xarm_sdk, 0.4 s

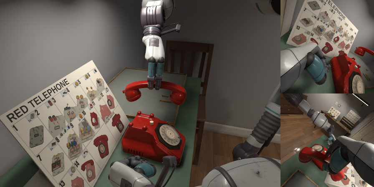R 634 -109 203, 3 5 -100, 42 91 6, 25, tips 22 33 153, 29 78 154, 6 78 154. L 773 87 46, -52 -74 -41, -84 54 9, 0, tips 29 -53 100, 26 -59 153, 8 -54 93. Base. Camera 924 523 503, -31 -84 -44, -94 34 1
right.set_servo_cartesian([634.2, -108.9, 202.9, 176.8, 0.1, 155.1])
right.set_gripper_position(180)
right.move_thumb(21.9, 32.7, 152.8)
right.move_index(29.3, 78.3, 153.9)
right.move_middle(6.0, 78.4, 154.1)
left.set_servo_cartesian([773.4, 86.7, 45.8, 168.3, -65.1, -112.3])
left.set_gripper_position(0)
left.move_thumb(29.5, -53.5, 100.2)
left.move_index(26.1, -58.9, 153.3)
left.move_middle(8.4, -54.0, 93.3)
base.move(0.0, 0.0, 0.0)

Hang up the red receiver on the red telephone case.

right.set_servo_cartesian([655.9, -77.3, 208.5, 177.2, -0.2, 182.8])
right.set_gripper_position(74)
right.move_thumb(24.6, 61.6, 143.4)
right.move_index(29.1, 61.5, 148.0)
right.move_middle(5.8, 68.8, 150.7)
left.set_servo_cartesian([773.7, 86.6, 46.6, 168.5, -65.0, -112.4])
left.move_thumb(29.6, -55.1, 100.1)
left.move_index(25.5, -59.8, 153.6)
left.move_middle(8.3, -54.0, 93.2)
base.move(0.1, 0.0, 0.0)
